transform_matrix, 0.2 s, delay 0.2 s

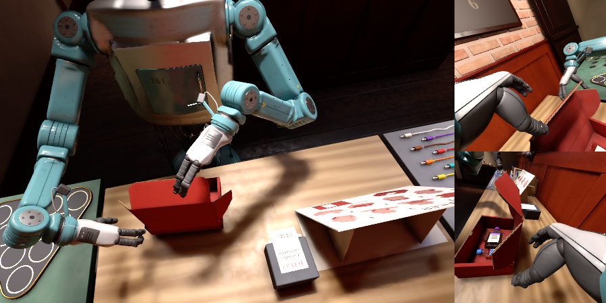R 541 -134 155, -40 20 -90, 45 89 0, 78, tips 15 0 125, 21 93 126, 4 93 125. L 487 66 309, 28 -43 -86, -83 34 -44, 78, tips 15 0 124, 21 -93 126, 4 -93 125. Base. Camera 766 171 808, -57 -2 -82, 5 100 -6
right matrix: -0.799 0.451 -0.398 0.541 0.406 0.893 0.197 -0.134 0.444 -0.004 -0.896 0.155; gripper: 0.078; thumb: 0.015 0.000 0.125; index: 0.021 0.093 0.126; middle: 0.004 0.093 0.125
left matrix: -0.480 -0.831 0.281 0.487 -0.836 0.336 -0.433 0.066 0.265 -0.443 -0.856 0.309; gripper: 0.078; thumb: 0.015 0.000 0.124; index: 0.021 -0.093 0.126; middle: 0.004 -0.093 0.125
base: 0.000 0.000 0.000

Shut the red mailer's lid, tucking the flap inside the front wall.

right matrix: -0.799 0.451 -0.399 0.541 0.406 0.893 0.197 -0.134 0.445 -0.005 -0.896 0.155
left matrix: -0.661 -0.749 -0.046 0.534 -0.677 0.621 -0.396 0.118 0.325 -0.230 -0.917 0.282; gripper: 0.077; index: 0.021 -0.094 0.126; middle: 0.004 -0.094 0.125
